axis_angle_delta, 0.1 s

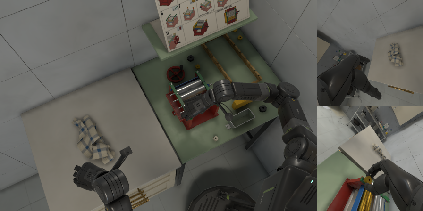R 436 -283 159, 20 -13 -97, 60 80 2, 19, tips 15 30 124, 24 64 125, 6 64 125, -10 43 56, -22 42 51. L 596 152 387, 0 0 -100, -100 0 0, 96, tips 15 12 123, 21 -106 124, 4 -106 125, -13 -107 122, -28 -104 102. Base. Camera 310 200 1329, 22 -36 -91, -89 -45 -3

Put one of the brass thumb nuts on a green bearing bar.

right position: 0.0 0.0 -0.7; rotation: -1.00 0.06 0.02 0.4; gripper: 0.4; thumb: 0.1 1.3 -0.4; index: -0.1 -0.8 -0.3; middle: 0.0 -0.5 -0.2; ring: 0.0 0.0 0.0; little: 0.1 -0.1 0.1
left position: 0.0 0.0 0.0; rotation: -0.69 -0.72 0.06 0.1
